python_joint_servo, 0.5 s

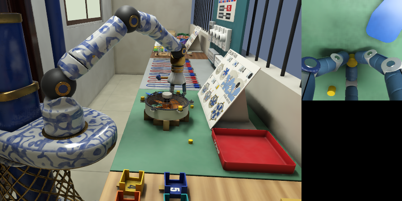R joints -55 47 7 76 -6 58 -14, 344 482 825, -1 -1 -100, 22 98 -1, 10, tips 0 -13 146, 12 7 147, -11 6 146. Torso joints 454. Base. Camera 613 -569 1256, -33 87 -38, 93 36 1
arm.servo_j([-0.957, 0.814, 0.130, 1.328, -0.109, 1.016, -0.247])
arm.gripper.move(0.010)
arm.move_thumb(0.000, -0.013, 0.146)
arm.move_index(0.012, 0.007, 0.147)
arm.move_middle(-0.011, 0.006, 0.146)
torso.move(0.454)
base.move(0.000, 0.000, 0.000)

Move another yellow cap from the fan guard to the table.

arm.servo_j([-0.957, 0.825, 0.129, 1.347, -0.112, 0.980, -0.245])
arm.gripper.move(0.000)
arm.move_thumb(0.000, -0.004, 0.141)
arm.move_index(0.000, -0.001, 0.141)
arm.move_middle(-0.001, 0.002, 0.141)
